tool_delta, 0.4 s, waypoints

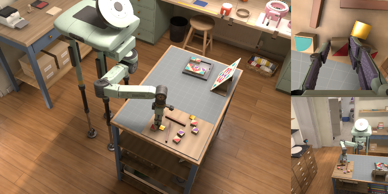R 114 1411 1058, -1 100 0, -19 0 -98, 43. Base. Camera 1455, 2 75 66, 100 -2 0

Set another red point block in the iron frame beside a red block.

R500500498500500500488
